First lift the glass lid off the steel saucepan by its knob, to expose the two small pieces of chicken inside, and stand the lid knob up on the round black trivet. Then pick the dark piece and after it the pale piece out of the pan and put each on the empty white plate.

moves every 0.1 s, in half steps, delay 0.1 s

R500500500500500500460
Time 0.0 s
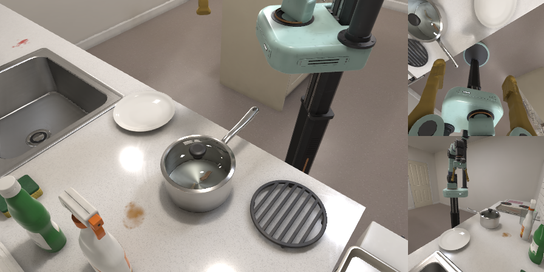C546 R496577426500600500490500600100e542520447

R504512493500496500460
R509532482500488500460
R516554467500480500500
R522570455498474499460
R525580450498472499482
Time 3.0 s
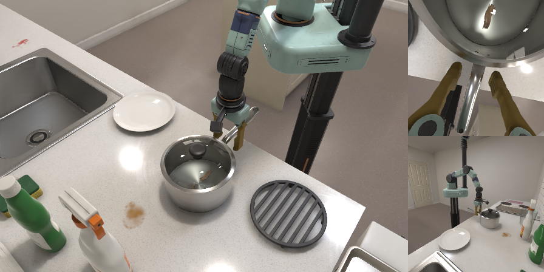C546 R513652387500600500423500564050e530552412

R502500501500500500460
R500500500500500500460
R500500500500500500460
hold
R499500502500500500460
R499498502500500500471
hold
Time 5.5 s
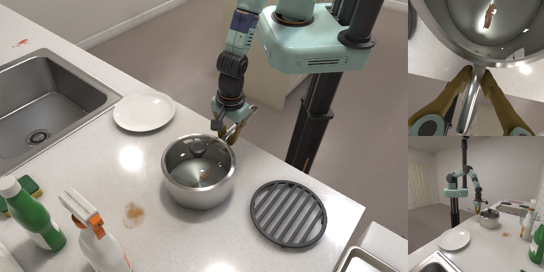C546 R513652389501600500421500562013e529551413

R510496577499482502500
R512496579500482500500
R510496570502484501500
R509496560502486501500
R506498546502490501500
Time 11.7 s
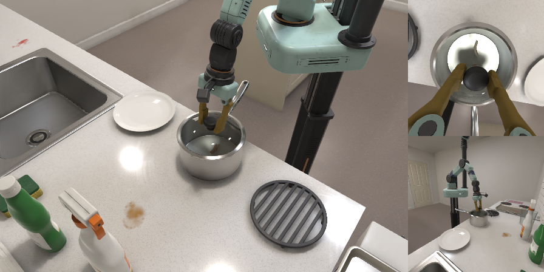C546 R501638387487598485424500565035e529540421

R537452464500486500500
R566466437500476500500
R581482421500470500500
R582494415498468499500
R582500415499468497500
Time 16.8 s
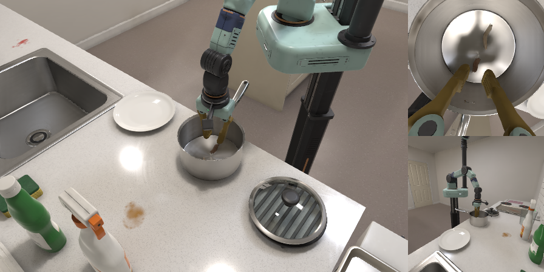C546 R504655391500600501412500547024e524556415

R500554500
R500536500
R500518500
hold
hold
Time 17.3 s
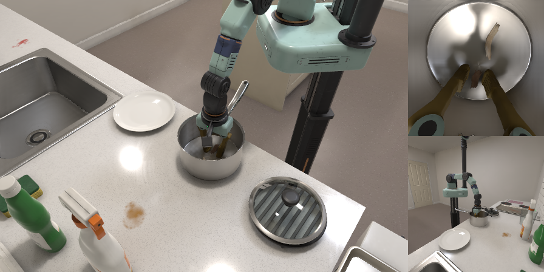C546 R504667391500600500412500548024e523567413

hold
R500512500500500500490
R500512500500500500490
R500512500501500498490
hold
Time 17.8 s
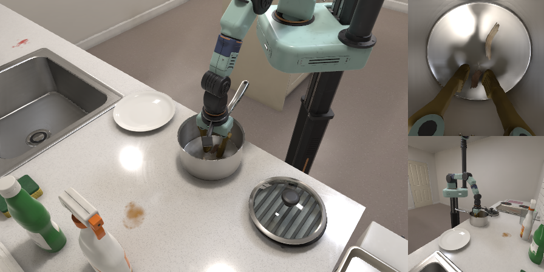C546 R504667391499600500412500548024e523567413

hold
R500510500500500500491
hold
hold
hold
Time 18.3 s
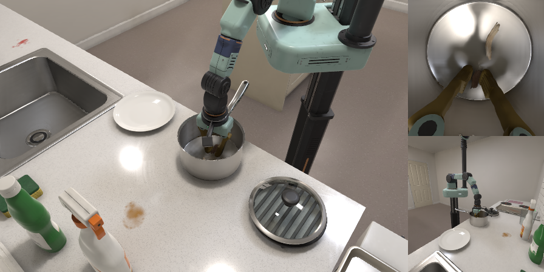C546 R504667391500600500412500548014e523567413

hold
R497508501500500500495
hold
hold
hold
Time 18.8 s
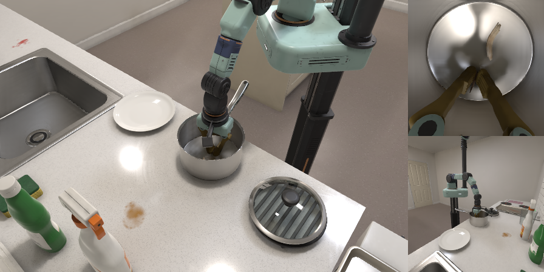C546 R504668391500600500412500548003e523567413

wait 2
R498506499
R498504499
R498502499
R498500499
R497494501
R499486502
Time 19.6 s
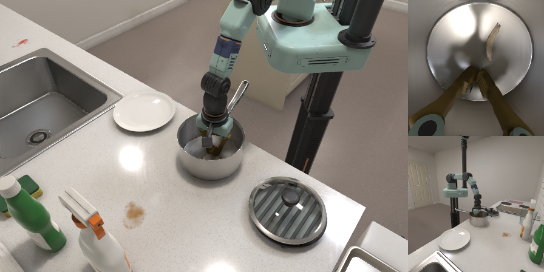C546 R504667391500600500412500548003e523566413

R502472501
R502462501
R502472501
hold
hold
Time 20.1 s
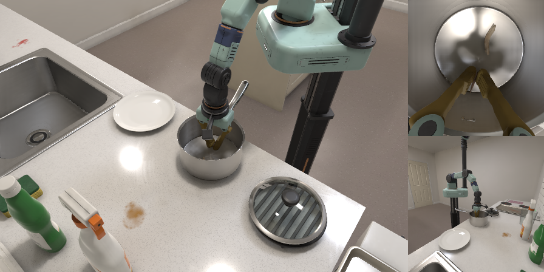C546 R504661391500600500412500548003e523561414

hold
hold
R499472502
R499442502
R499412502
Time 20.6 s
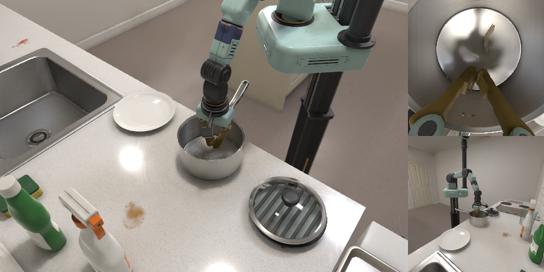C546 R504657391500600500412500548003e524559414

R496400507501504498500
R473414523502514501500
R448440545501524506500
R429470559499532509500
R420492566498536511500
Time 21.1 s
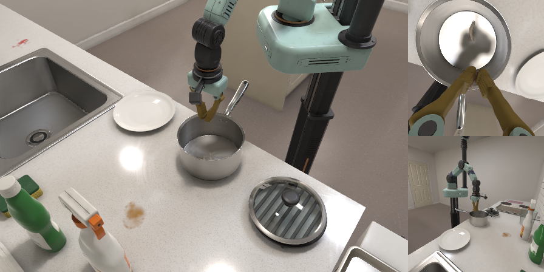C546 R497637397497600499418498558003e525544422

R419504567498536511500
R420508566497536512500
R422514567497536512500
R422520567497536512500
R420530566495538511500
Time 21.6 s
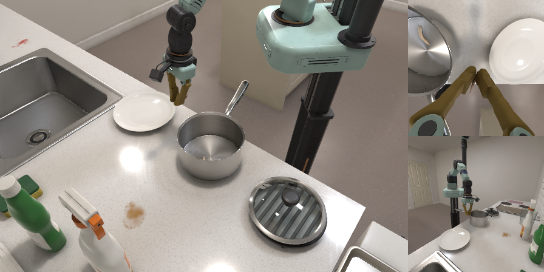C546 R474640415488599498444495582003e515546433

R419538567494536510500
R419548567492536512500
R422554567492536512500
R425560562492534512500
R430560558494532510500
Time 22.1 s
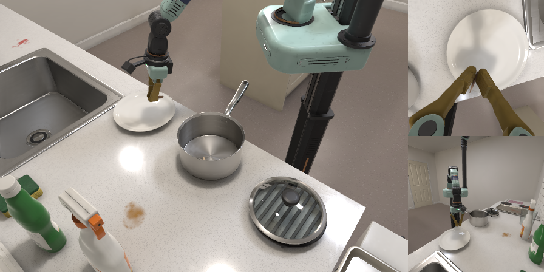C546 R454652431479598496472498596003e506563443

R444558547495526508500
R460552534496518507500
R479544518
R494534506501504503510
R499520502502502501508
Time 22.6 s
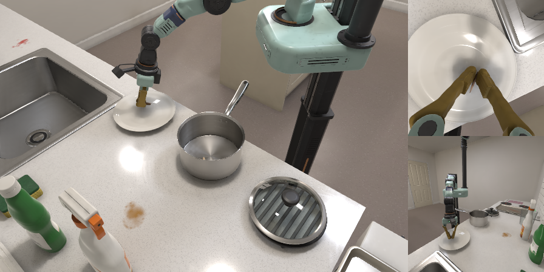C546 R446664438474597496485500599003e505581447

hold
hold
hold
hold
hold
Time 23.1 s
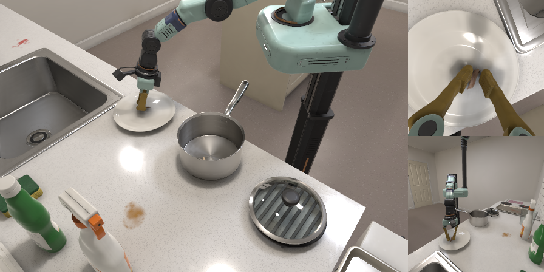C546 R446665439474597497486500599014e506585447

hold
hold
R503472499500500500506
R509442496500498500510
R529426473504486498500
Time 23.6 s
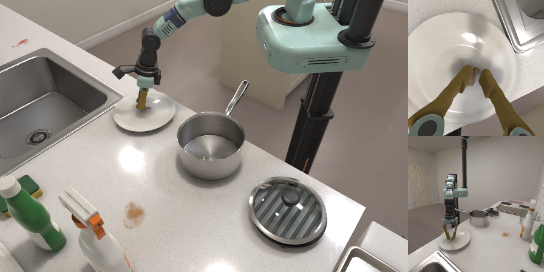C546 R446662438474596497486500599014e505582447

R551430449507476493500
R565438432508468491500
R570444424509464489500
R573454423509462489500
R572462425508462488500
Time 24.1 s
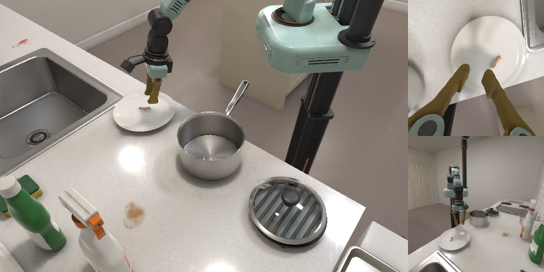C546 R460645424480598498462495592024e508556439

R572470425508462488500
R572478425508464488500
R573488423505462489500
R571496422503462488500
R573504423503462488500
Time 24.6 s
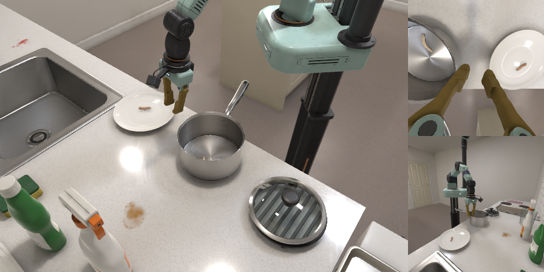C546 R478639404489599499434493575024e517548428

R573510423503462488500
R570512426503464488500
R566510430502466489500
R554508444501472491500
R540506459500478493500
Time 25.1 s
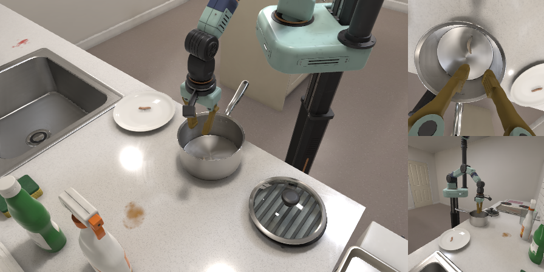C546 R496640386497600501414497550024e524551417

R521504478499488494500
R508502491
hold
hold
hold
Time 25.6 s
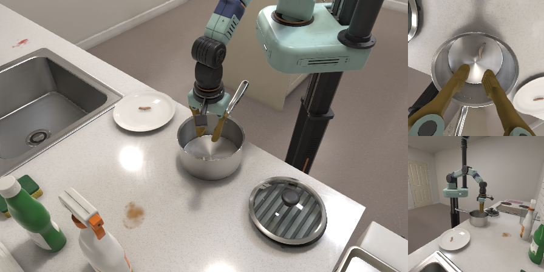C546 R500641382500600500410500544024e526553414

R492522497
R484548492
R479574489
R479590489
R488590492
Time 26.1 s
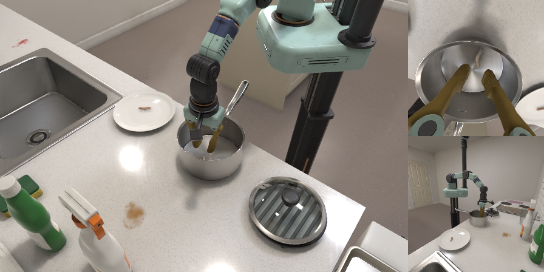C546 R497652380501600501410500544024e524563413

R495576497
R500556500
R500538500
R500520500
hold
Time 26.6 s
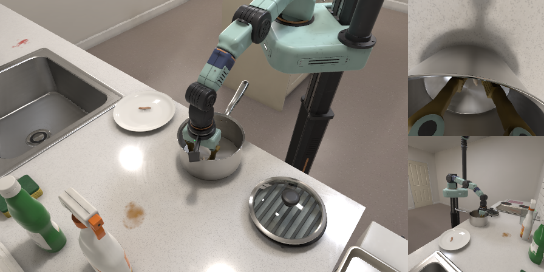C546 R496667380500600500410500544024e524583414

hold
R499512497501500498490
R499512497500500500490
R498512499500500500490
hold
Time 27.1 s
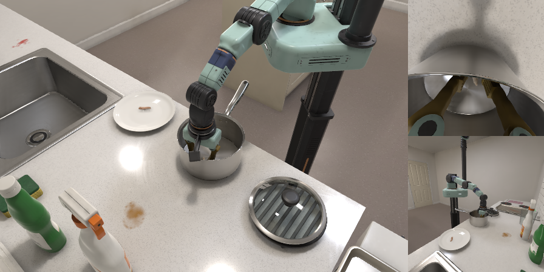C546 R496667380500600500410500544024e524585414

R499510497501500498481
R499510497
hold
hold
hold
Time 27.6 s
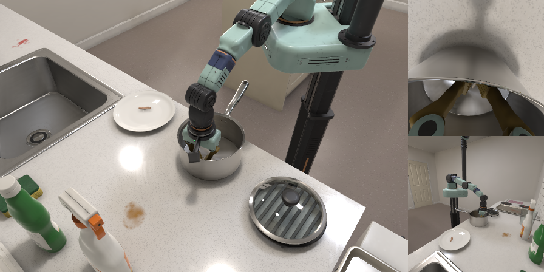C546 R496668379500600500410500544000e524586414

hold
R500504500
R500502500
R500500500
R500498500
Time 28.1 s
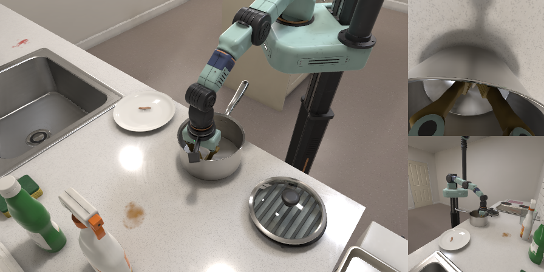C546 R496668379500600500410500544000e524585414

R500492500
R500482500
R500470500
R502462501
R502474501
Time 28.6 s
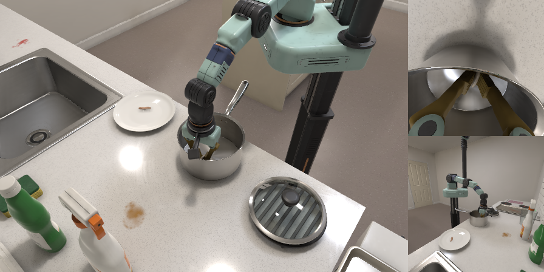C546 R496662379500600500410500544004e523577413

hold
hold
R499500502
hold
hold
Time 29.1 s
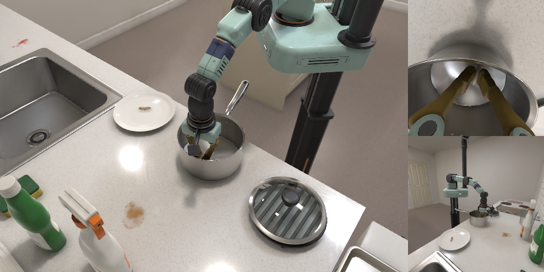C546 R496661379501600500410500544006e523575413

R500474500
R500446500499500502500
R502418501
R498404506500502500500
R481412523501512503500
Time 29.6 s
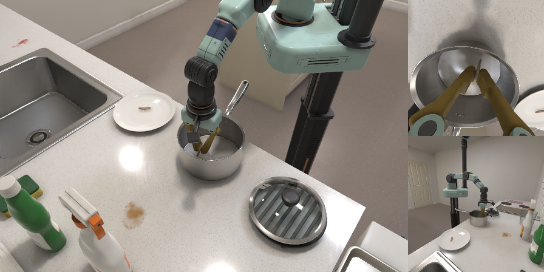C546 R496648379499600499410500544004e524565413

R461434546500522504500
R445466560498530506500
R438490567497534508500
R436504571497536508500
R436508571497536508500
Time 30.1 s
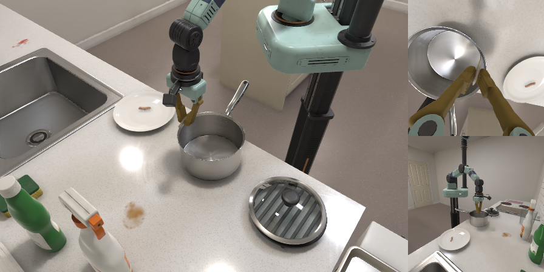C546 R484637392495600498423497563004e521551421

R437516569496534510500
R437522569496534510500
R436532571496536510500
R434540570496536510500
R435550568494534510500
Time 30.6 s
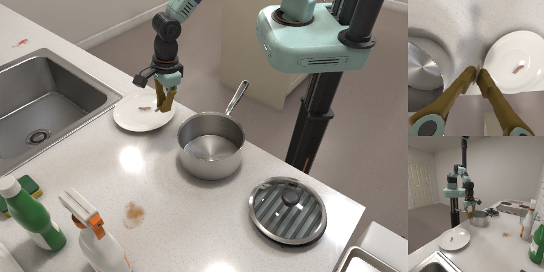C546 R466644411486599496449496586004e511556432

R438558567494534510500
R439562566493534507500
R445562560493530507500
R457558546496522507500
R471552531497516505500
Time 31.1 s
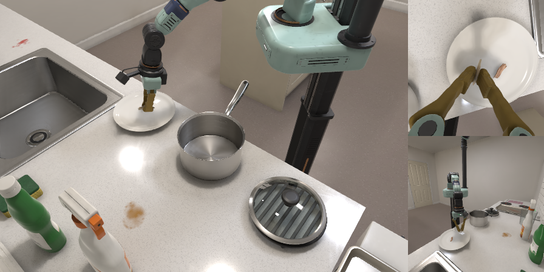C546 R453657426480598494472500596004e506569440

R485542516
R494532506501504503510
R499518502501500503508
hold
R500500500500500500500
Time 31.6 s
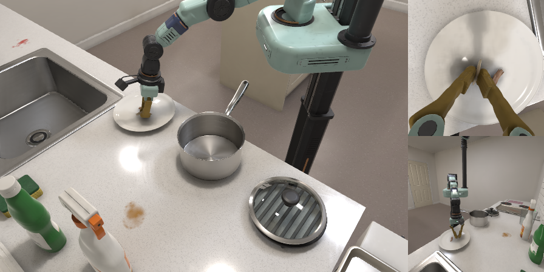C546 R450665429478597495476500597004e506583442

hold
hold
hold
hold
R502474501500500500506
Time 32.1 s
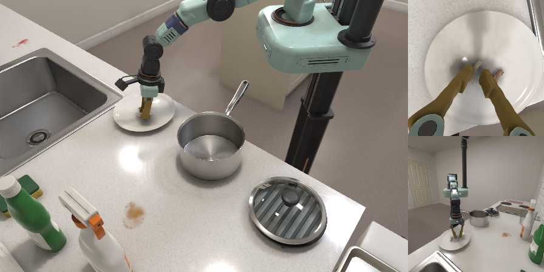C546 R450665429478597495477500597014e506583442

R507448500500498500536
R527432496501490498500
R550430492505482496500
R571432486507474493500
R583436482508470491500
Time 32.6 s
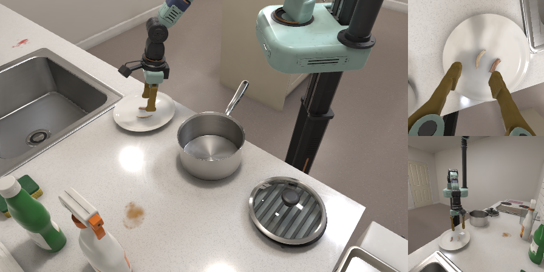C546 R459649427480598495466498594050e507558440

R587444482508466491500
R589452483508466491500
R588464480508466491500
R588474480506466490500
R590484481506464490500
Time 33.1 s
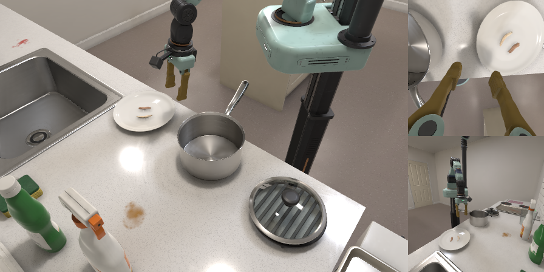C546 R479638423486599497442494581050e516542438

R590492481506464490500
R590500481505464489500
R588506480505466489500
R586508481505466489500
R582510483502468489500
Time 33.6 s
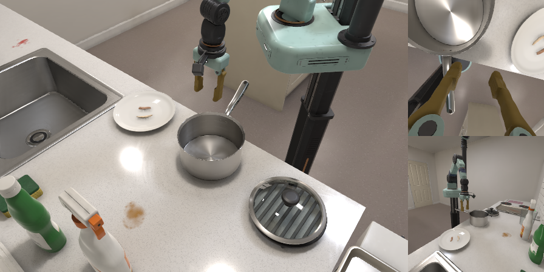C546 R502637418494600499420496559050e525534433

R568508486501474491500
R551506490502480494500
R528504494500488496500
hold
hold
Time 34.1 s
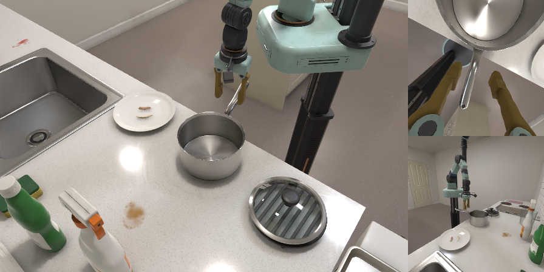C546 R515638415499600500410499544050e530532429

R500500500
hold
R502506501
R500524500501500498500
R498540499
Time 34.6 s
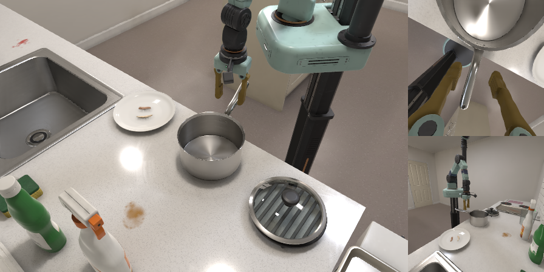C546 R515639415500600500410500544050e530533429

R499550497
R500550500
R500540500
R500524500
R502510501
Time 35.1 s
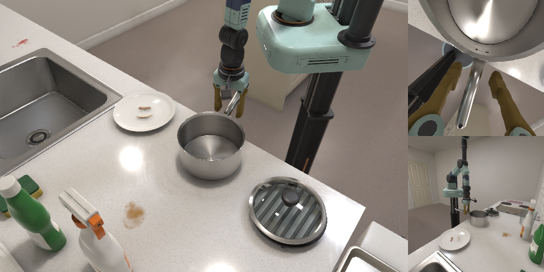C546 R515651415501600500410500544050e524542424

hold
hold
R500500500500500500460
R500500500500500500460
R500500500500500500460
hold
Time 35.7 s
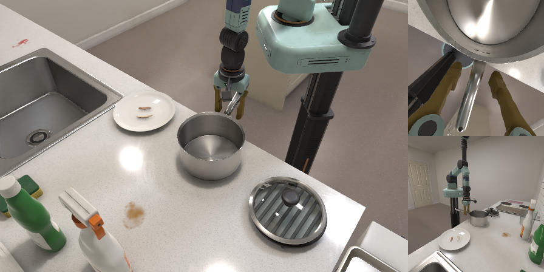C546 R515652415500600500410500544042e524543423

R499500502500500500460
R499500502500500500482
hold
hold
hold
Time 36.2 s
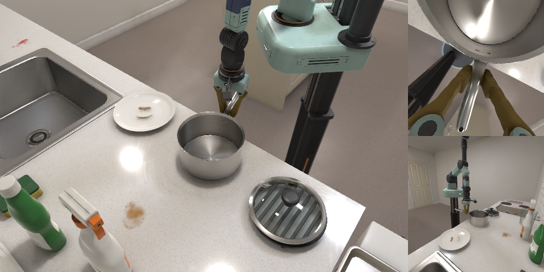C546 R515652415500600500410500544014e524543423

hold
R498498485500504500500
R498498466500508500500
R497498446498512499500
R497498437498516499500
R496498429497518501500
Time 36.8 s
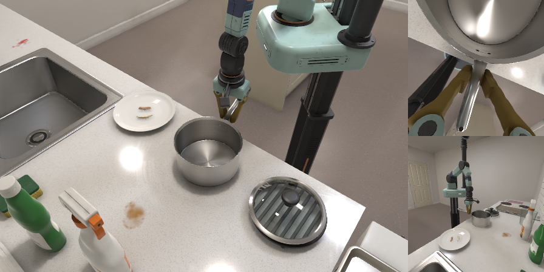C546 R515652408501600501413500550014e526544420

R496498429497518501500
R495498433497516501500
R495498440497514501500
R497498453497510501500
R499498468497506501532
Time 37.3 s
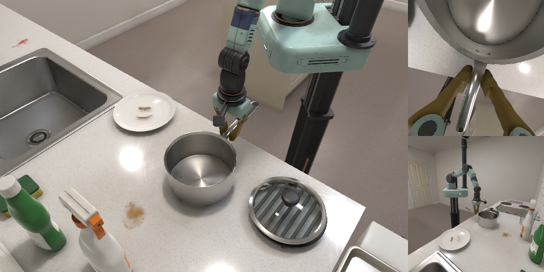C546 R514652391501600501422500562014e529550414

R499498483497504501500
hold
hold
hold
hold
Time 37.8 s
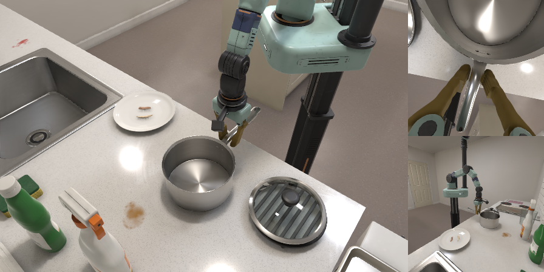C546 R514652387501600500424500564032e530551412

hold
hold
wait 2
R500480500
R500458500
R501434503
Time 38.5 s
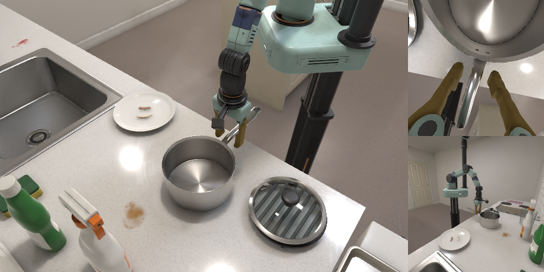C546 R514649387501600500423500564046e530550413

R503420507
R505418508
R506424509
R506440509
R505458508
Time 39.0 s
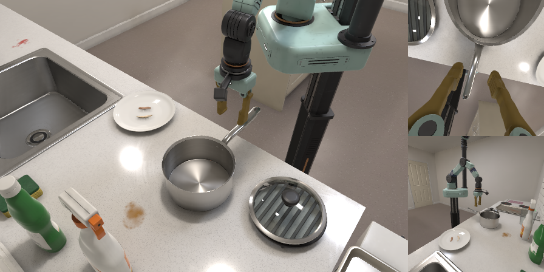C546 R515630389500600500423500564046e535537420

R502478504
hold
R500498500
hold
hold
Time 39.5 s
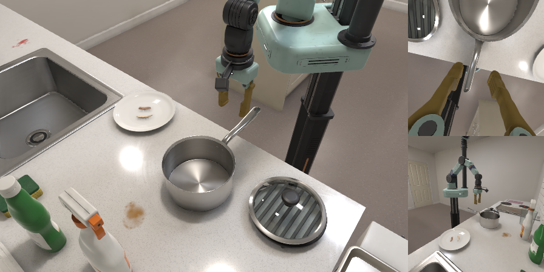C546 R515625390501600500423500564046e537533422

hold
hold
hold
hold
hold
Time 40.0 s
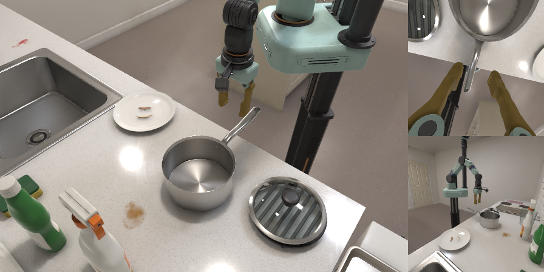C546 R515625390501600500423500564046e536533422

hold
hold
hold
hold
hold
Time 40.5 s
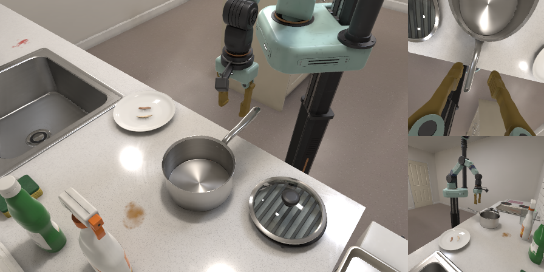C546 R515625390501600500423500564046e536533422

done
